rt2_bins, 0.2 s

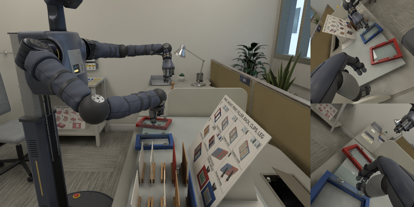R 470 39 128, -3 21 -98, -16 96 21, 1, tips 15 39 124, 24 55 125, 6 55 125, -10 43 56, -22 42 51. L 504 445 265, 0 0 -100, -16 99 0, 32, tips 15 -23 124, 24 -70 125, 7 -71 126, -10 -40 66, -21 -39 59. Base. Camera 600 -990 541, -11 95 -29, 99 11 -1

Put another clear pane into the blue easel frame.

0 129 123 130 128 128 127 195 128 121 128 128 132 128 128 134 128 128 126 131 128 127 131 128 128 128 128 128 128 170 128 128 128 128 128 128 128 128 128 128 128 128 128 128 128 128 128 128
